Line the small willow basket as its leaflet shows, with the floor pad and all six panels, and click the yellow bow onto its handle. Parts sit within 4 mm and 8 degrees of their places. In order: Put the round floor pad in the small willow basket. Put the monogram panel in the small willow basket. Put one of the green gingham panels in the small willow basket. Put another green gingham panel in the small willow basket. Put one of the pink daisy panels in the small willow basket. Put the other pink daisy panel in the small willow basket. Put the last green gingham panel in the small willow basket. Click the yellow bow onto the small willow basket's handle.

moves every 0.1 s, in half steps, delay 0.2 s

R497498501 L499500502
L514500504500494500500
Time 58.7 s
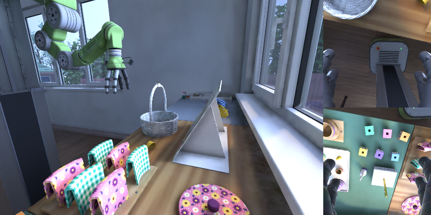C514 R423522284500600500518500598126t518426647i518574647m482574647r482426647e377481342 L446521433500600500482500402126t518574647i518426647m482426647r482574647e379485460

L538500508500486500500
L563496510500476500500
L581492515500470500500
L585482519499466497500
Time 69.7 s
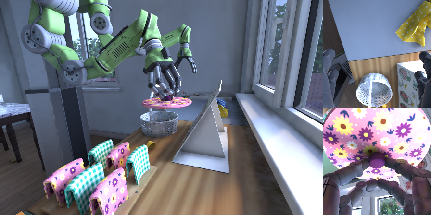C514 R505520374530589467574500567019t518483646i518517647m482506643r482494643e418501400 L540504520500600500586500448126t518574647i518426647m482426647r482574647e466464508

R423502574500490500500i499484494
R413504567502488501500i499484494
R408508563502490501500i499484494
R409510561502490501500
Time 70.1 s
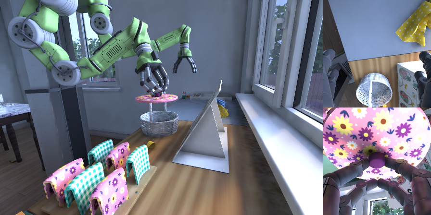C514 R492520391532589468570500572019t518483646i518517647m482506643r482494643e403501399 L540504520500600500586500448126t518574647i518426647m482426647r482574647e466464508

R410514562501488503500
R415518566501488503500e452480438
R424526572502486501500e482486436
R434532578502486501500
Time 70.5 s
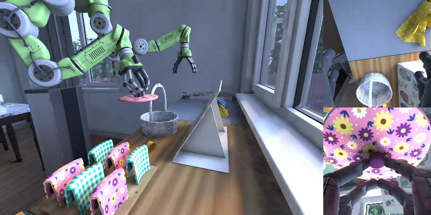C514 R473522405535589471564500577019t518483647i518517647m482506643r482494643e389499388 L539504520500600500586500448126t518574647i518426647m482426647r482574647e467464508

R456540588501484503500i499485494m500496498r500504498
R480544593501484503500
R503550595501484503500
R522550592502484501500
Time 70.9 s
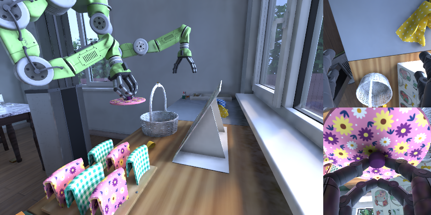C514 R462530422537589475555500584019t518483646i518517647m482506643r482494643e395500382 L539504520500600500586500448126t518574647i518426647m482426647r482574647e467464508

R537550586502484501500e538526558
R550548580504486502500i499484494m500495498r500505498
R560546569504486500500
R563540562503486499500
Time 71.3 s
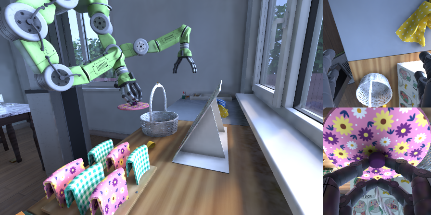C514 R468541441539589478545502589019t518483646i518517647m482506643r482494643e405506394 L540504520500600500586500448126t518574647i518426647m482426647r482574647e467464508

R554532547503490499500
R543522532503492499500
R524512515
R508502506
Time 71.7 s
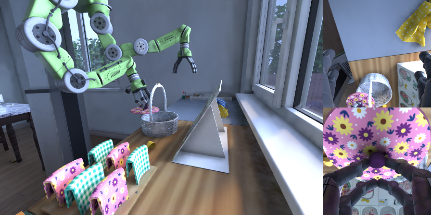C514 R481549453540590482539501592019t518483647i518517647m482506643r482494643e411509404 L540505520500600500586500448126t518574647i518426647m482426647r482574647e466464508

hold
Ri499484494r500504498
Ri499485494
Ri499485494m500496498
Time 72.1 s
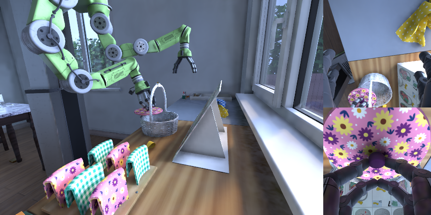C514 R483550455541590483537500593019t518483647i518517647m482506643r482494643e412509404 L540504520500600500586500448126t518574647i518426647m482426647r482574647e466464508

R509504493i499484494
R529508482i499484494m500495498r500505498
R546514474i499484494
R554518471502498501500i499484494
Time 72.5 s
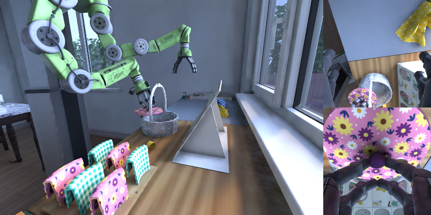C514 R485551454541590483537500593019t518483647i518517647m482506643r482494643e412510404 L540504520500600500586500448126t518574647i518426647m482426647r482574647e466464508

R546524474i499484494
R531534483i499484494
R517546492i499484494
R509550495i499484494
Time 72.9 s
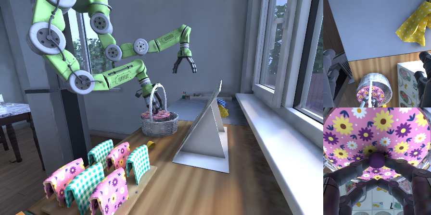C514 R495556448540590484537500593019t518483647i518517647m482506643r482494643e415511405 L540504520500600500586500448126t518574647i518426647m482426647r482574647e466464508

R504552495i498484494m500496498
R504554495i498485494
R503548497i498485494r500504498
R501538498i498484494
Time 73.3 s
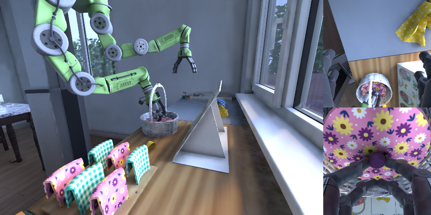C514 R497567447540590484537500593019t518483647i518517647m482506643r482494643e415513405 L540504520500600500586500448126t518574647i518426647m482426647r482574647e466464508

R501522498i498484494
R496510498i498484494m500495498r500505498
Ri498484494
Ri498484494
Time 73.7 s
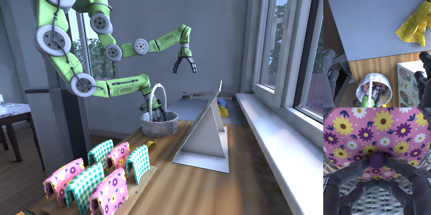C514 R498574447541590484537500593018t518483647i518517646m482506643r482494643e415513406 L540504520500600500586500448126t518574647i518426647m482426647r482574647e466464508

R499500497i498484494
Rt500506498i499492497m500497499r500503499 L488502512497496501500
R499502497t500499500i500499500m500499500r500501500e502502501 L473510537491488505500e488494523
Ri500501500m500501500r500499500e502502501 L456518562486480507500e480494537
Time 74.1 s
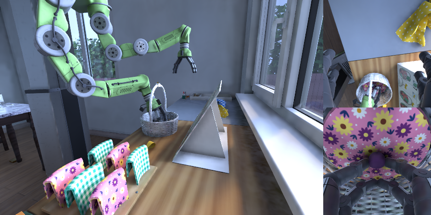C514 R498574447541590484537500593019t518483647i518518646m482506643r482494643e415513406 L539505521500600499586500449126t518574647i518426647m482426647r482574647e466464508

Rt500498500i500501500m500502500r500498500 L444524580483474508500
R498500499t500498500i500502500m500502500r500498500 L441526588481474509500
R498498499t500497500i500503500m500503500r500497500 L441524588481474509500
R493488501t500491500i500509500m500513502r500487502 L447520577482476507500
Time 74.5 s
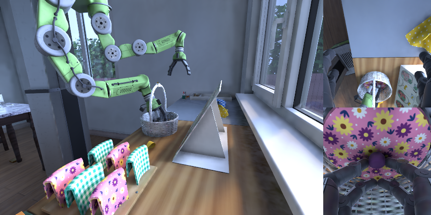C514 R498574447541590484537500593023t518480647i518519646m482508643r482492643e415513405 L528510537495599487594500465126t518574647i518426647m482426647r482574647e461464518

R485468504t500493500i500510500m500516502r500485502 L456516562485480504500
R473448506t500496500i500505500m500514502r500487502 L470510539490486502500
R463432506500498500500i500501500r500492501 L485502515
R454422502499494502500m500504501r500495501
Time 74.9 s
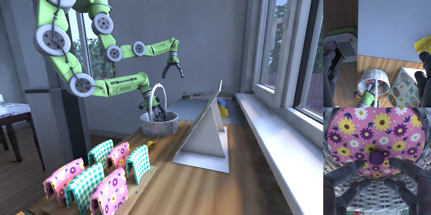C514 R495568448541590484536500593039t518473647i518528646m482523646r482478645e413513404 L520514550495597474598500479126t518574647i518426647m482426647r482574647e457465526

R445414496499490502500i500499500
R438410487500484504500 L499498497
R435410479499478506500 L498498499
R442412469499476506500
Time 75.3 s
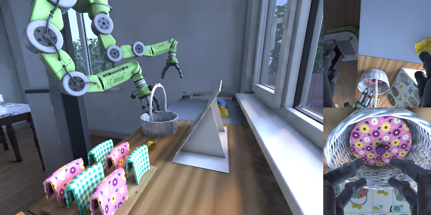C514 R484550448541591488529500596038t518473647i518527646m482526646r482473646e408510399 L519514550495597474598500479126t518574647i518426647m482426647r482574647e457465527

R448412458499472506500
R465414446499470508500
R487418434499468508500
R513428425497468507500
